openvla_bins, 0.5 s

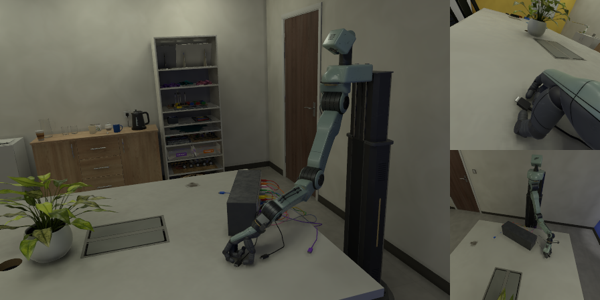R 57 475 1414, -7 99 -9, -94 -4 33, 19, tips 22 29 128, 23 84 130, 8 52 90, -13 49 80. Base. Camera 1574, -5 -96 -26

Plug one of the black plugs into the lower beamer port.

128 130 129 128 128 128 37 128 130 128 128 125 128 128 128 128 128 128 128 128 128 128
